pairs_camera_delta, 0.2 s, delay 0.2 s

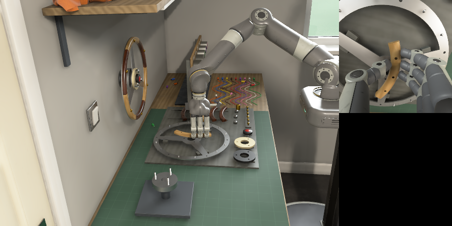R 143 93 1674, 5 93 37, -2 37 -93, 19, tips 0 -21 175, 30 19 178, 0 21 178, -30 18 178. Base. Camera 879, -6 -90 -43

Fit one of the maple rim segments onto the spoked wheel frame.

position x=+41 y=+42 z=-93 rotation rx=-2.1 ry=-25.5 rz=-12.3 grip=-15 thumb thumb_x=+0 thumb_y=+13 thumb_z=-4 index index_x=+0 index_y=-7 index_z=-2 middle middle_x=+0 middle_y=-7 middle_z=-2 ring ring_x=+0 ring_y=-7 ring_z=-2 | base forward=+0 left=+0 turn_left=+0.0
